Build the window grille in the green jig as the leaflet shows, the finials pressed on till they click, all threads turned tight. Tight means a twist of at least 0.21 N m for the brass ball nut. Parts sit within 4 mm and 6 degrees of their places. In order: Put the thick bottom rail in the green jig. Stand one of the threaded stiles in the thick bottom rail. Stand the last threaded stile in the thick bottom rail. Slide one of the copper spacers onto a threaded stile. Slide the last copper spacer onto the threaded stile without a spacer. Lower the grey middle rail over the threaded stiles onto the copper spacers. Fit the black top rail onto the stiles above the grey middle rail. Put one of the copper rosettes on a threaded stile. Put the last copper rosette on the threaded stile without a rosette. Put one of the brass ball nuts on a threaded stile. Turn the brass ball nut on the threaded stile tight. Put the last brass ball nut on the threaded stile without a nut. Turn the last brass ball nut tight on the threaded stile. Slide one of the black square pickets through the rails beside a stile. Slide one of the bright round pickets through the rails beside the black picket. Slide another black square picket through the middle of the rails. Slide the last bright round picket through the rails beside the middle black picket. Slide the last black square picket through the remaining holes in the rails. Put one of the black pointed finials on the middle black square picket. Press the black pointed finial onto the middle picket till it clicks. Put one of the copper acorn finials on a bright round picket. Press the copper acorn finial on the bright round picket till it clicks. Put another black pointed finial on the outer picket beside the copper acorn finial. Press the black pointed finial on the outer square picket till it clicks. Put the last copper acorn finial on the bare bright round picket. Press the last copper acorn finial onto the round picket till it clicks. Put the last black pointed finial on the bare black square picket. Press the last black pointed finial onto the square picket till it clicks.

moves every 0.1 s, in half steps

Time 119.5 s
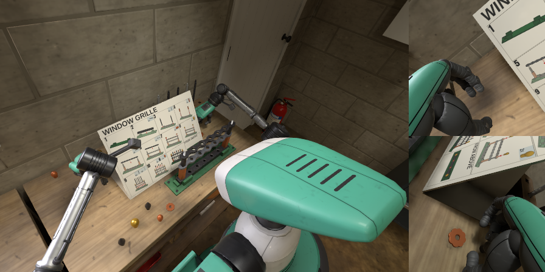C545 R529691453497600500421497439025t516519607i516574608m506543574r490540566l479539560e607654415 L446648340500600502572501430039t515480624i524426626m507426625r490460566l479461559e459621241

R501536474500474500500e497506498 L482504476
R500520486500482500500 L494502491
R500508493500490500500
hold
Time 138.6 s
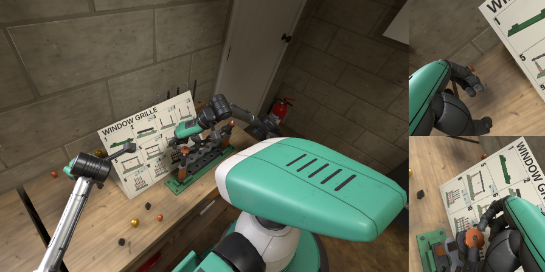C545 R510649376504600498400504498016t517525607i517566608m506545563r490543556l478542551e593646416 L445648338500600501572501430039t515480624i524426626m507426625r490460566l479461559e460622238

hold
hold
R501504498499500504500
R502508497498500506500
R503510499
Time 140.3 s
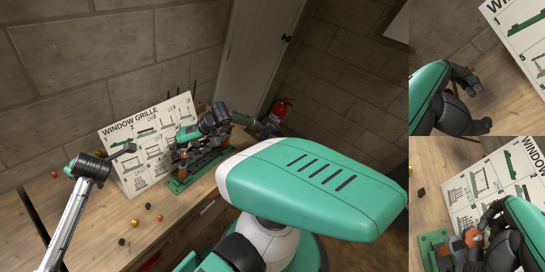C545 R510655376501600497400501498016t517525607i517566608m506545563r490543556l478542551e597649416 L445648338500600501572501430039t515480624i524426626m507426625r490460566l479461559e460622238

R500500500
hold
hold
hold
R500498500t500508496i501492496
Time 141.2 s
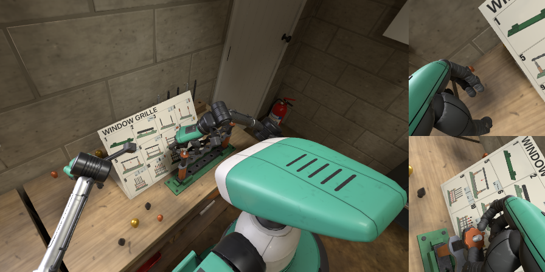C545 R510655376502600497400501498017t517524607i517567608m506545563r490543556l478542551e596649416 L445648338500600501572501430039t515480624i524426626m507426625r490460566l479461559e460622238

R500480500t500497500i500503500
R500480500t499494500i499507500m500499504r500499502l500500502
R500484500t499496499i499506499m500498507r500498506l501498505
R500490500t499498499m500498508r500499504l500499503
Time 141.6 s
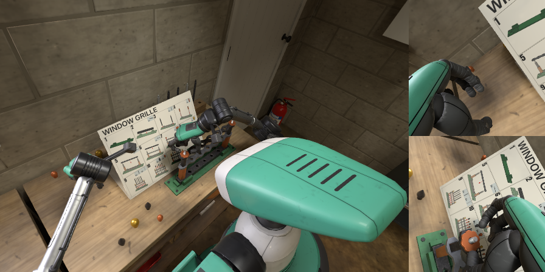C545 R510651376502600497400502498025t516519607i516573608m506544567r490542558l478541553e595648416 L445648338500600501572501430039t515480624i524426626m507426625r490460566l479461559e460622238

Rm500500506r501497504l501498505
Rm500501504r500498504l501499504
hold
Rl500500501
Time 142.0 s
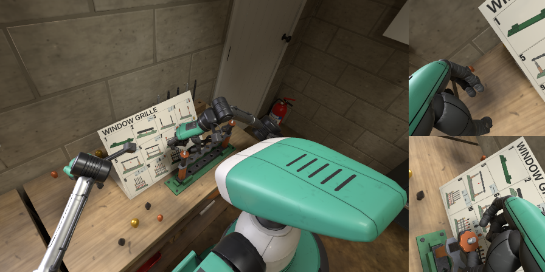C545 R510651376502600497400501498026t516519606i516575607m506544573r490539564l479539559e595647416 L445648338500600501572501430039t515480624i524426626m507426625r490460566l479461559e460622238

Rt501499504i500503506m500500505r500501501
Rt502492512i501513514m499503522
Rt501481517i503523516m499524543r500501501
Rt500473513i505524510m500548544r500500501l501500501
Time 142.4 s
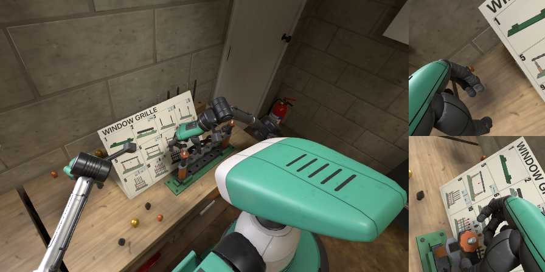C545 R510651376502600497400501498054t518506622i518595624m505555608r490540565l478539559e595647416 L445648338500600501572501430039t515480624i524426626m507426625r490460566l479461559e460622238

Rt500478505i505513504m501557528r500500501
Rt498489500i505506500m501537508r500500501
Rt498495499i503503499m501519500
hold
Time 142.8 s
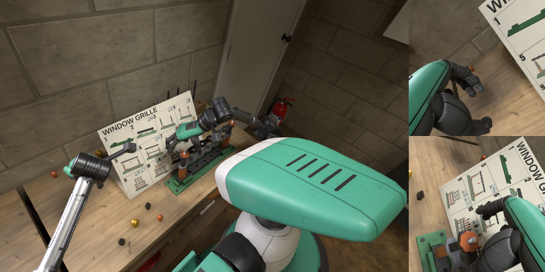C545 R510651376502600497400501498096t516489623i523604625m506604625r490540566l479539559e595647416 L445648338500600501572501430039t515480624i524426626m507426625r490460566l479461559e460622238

R501498498t499501500i501498500m500497500
R498498482499498502500t499508501i500493500m500489500
R491498460499496504500t500513501i500490500m500488500
R479506438499494504500t500514501i500492499m500488500
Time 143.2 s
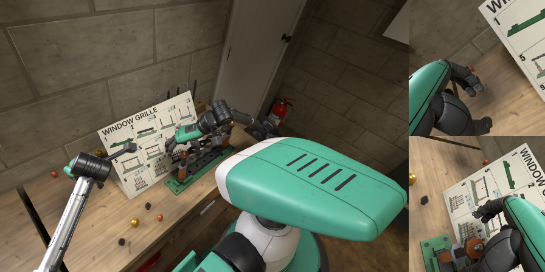C545 R509650371500600497400500496080t515498624i523594626m506594625r490540566l479539560e593648416 L445648338500600501572501430039t515480624i524426626m507426625r490460566l479461559e460622238

R469518424499492504500t500512500i500491499m500488500
R459532417499492504500t500512500i500489500m500488500
R453540416499492504500t500512500i500488500m500488500
R448546420t500512500i500488500m500490500
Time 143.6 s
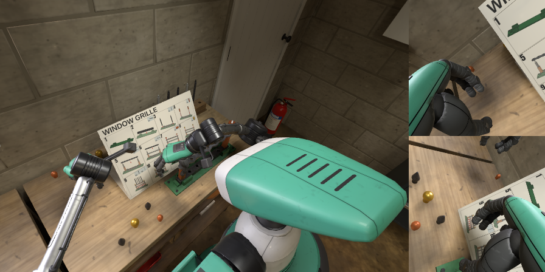C545 R500657353498600496400497491052t515513625i523581625m506579625r490540566l479539560e580650412 L445648338500600501572501430039t515480624i524426626m507426625r490460566l479461559e460622238

R445550425501498503500i500495500m500495500
R442554428t500502500i500495500m500497500
R438556430501502503500t500498500i501500500m500499500
R437558436500504500500t500503499i500497499m500496499r500500499e441512458
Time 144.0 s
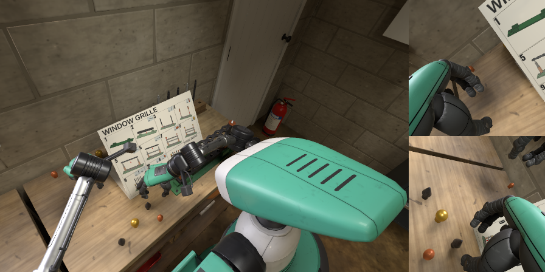C545 R487669338497600497400497491043t515517625i524576625m506574625r490540566l479539560e566654404 L445648338500600501572501430039t515480624i524426626m507426625r490460566l479461559e460622238

R437560439500506500500t500501500i500498500m500499500r500500501
R442556447500508500500t500504500m500498500r500501500
R451552455500508500500t501511498i499494499m500495499r500500498l500500498
R462542470t500501500i500500501m500501500r500500499l500499500
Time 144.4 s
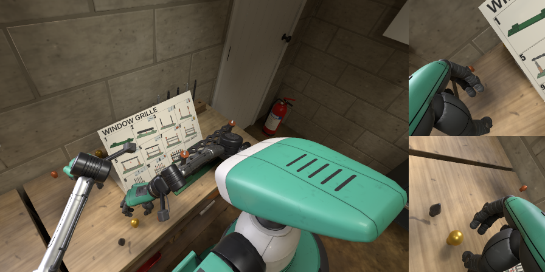C545 R476680328498600497400498496031t516525623i523571625m506570624r490540565l479539559e555656394 L445648338500600501572501430039t515480624i524426626m507426625r490460566l479461559e460622238

R474534481500504500500i500501500r500500501l500500501
R487518491t499494501l500500501
Rr500500501
hold
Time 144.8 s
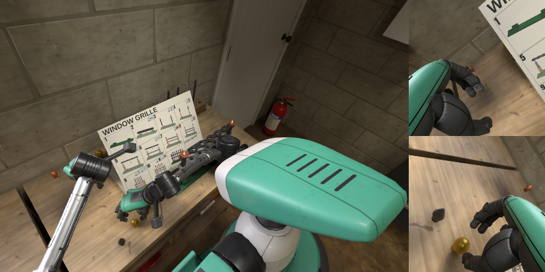C545 R474684326498600497400498497038t515520624i523573625m506574625r490540566l479539560e553658391 L445648338500600501572501430039t515480624i524426626m507426625r490460566l479461559e460622238

R502500501
R500502500
R503516499498500499500
R503532499
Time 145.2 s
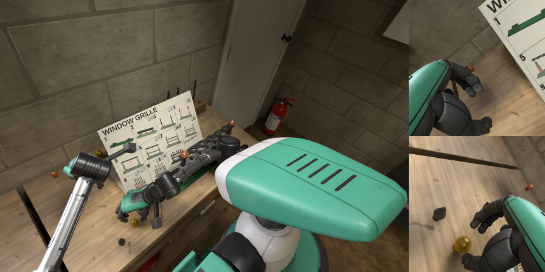C545 R474686326499600496400499497039t515520624i523573625m506574625r490540566l479539560e553659391 L445648338500600501572501430039t515480624i524426626m507426625r490460566l479461559e460622238

R503544499499500497500
R500546500
R500542500
R501536498
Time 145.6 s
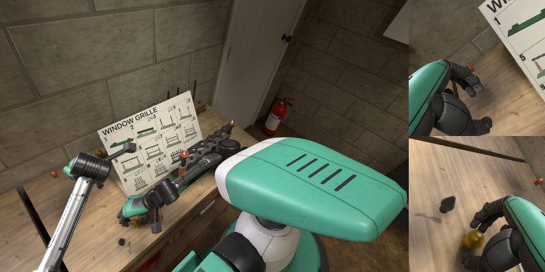C545 R474695326500600496400500497039t515520624i523573625m506574625r490540566l479539560e555663391 L445648338500600501572501430039t515480624i524426626m507426625r490460566l479461559e460622238

R500520500e505504503
hold
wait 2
Rt500505500i500496500m500496500
hold
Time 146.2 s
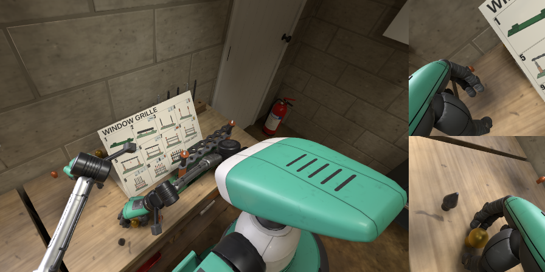C545 R474697326500600496400499497037t515520624i523573625m506573625r490540566l479539560e556663391 L445648338500600501572501430039t515480624i524426626m507426625r490460566l479461559e460622238

Rt500505500i500496500m500495500
Rt500504500i500496500m500495500
Rt500504500i500496500m500496500
Rt500504500i500496500m500495500
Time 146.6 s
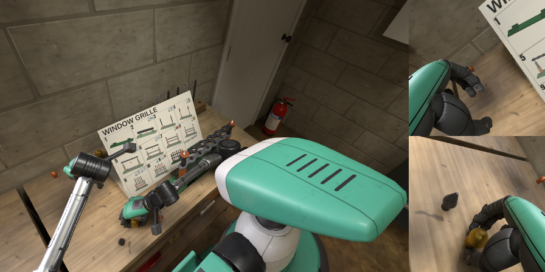C545 R474697326500600496400499497025t515527624i523567625m506567625r490540566l479539560e556663391 L445648338500600501572501430039t515480624i524426626m507426625r490460566l479461559e460622238

Rt500504500i500496500m500495500
Rt500504500i500496500m500495500
Rt500504500i500496500m500495500
Rt500504500i500496500m500495500
